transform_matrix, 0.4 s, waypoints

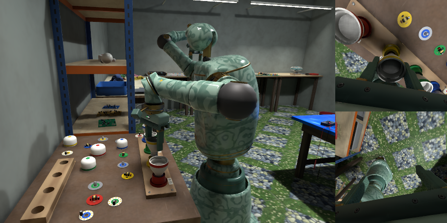R 91 -520 337, 0 1 -100, -68 -73 -1, 110. L 371 336 97, 0 0 -100, 61 -80 0, 54. Base. Camera 357 1023 411, -4 -96 -27, -100 4 2
right matrix: 0.731 -0.683 0.003 0.091 -0.683 -0.730 0.008 -0.520 -0.003 -0.008 -1.000 0.337; gripper: 0.110
left matrix: 0.796 0.605 -0.002 0.371 0.605 -0.796 0.001 0.336 -0.001 -0.002 -1.000 0.097; gripper: 0.054
base: 0.000 0.000 0.000

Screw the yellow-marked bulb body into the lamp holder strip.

right matrix: 0.730 -0.683 0.003 0.091 -0.683 -0.730 0.008 -0.520 -0.004 -0.008 -1.000 0.337
left matrix: 0.851 0.526 -0.002 0.371 0.526 -0.851 0.001 0.337 -0.002 -0.002 -1.000 0.082; gripper: 0.048
